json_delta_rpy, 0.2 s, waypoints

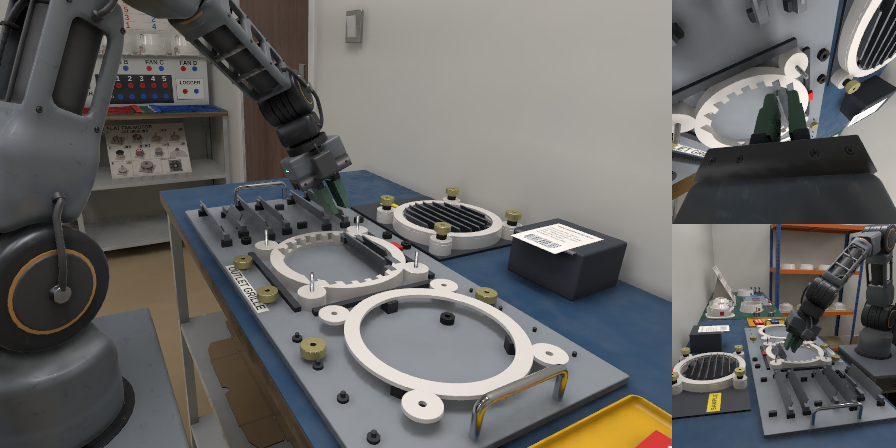R 488 182 887, 39 -21 -90, 92 0 40, 13. Base. Camera 132 -475 1129, 45 82 -35, 88 -47 3

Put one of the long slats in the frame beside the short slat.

{"arm": {"position": {"x": 1.6, "y": 64.6, "z": -1.9}, "rotation": {"roll": 4.8, "pitch": 0.1, "yaw": 2.0}}, "base": {"forward": 0.2, "left": 0.0, "turn_left": 0.0}}
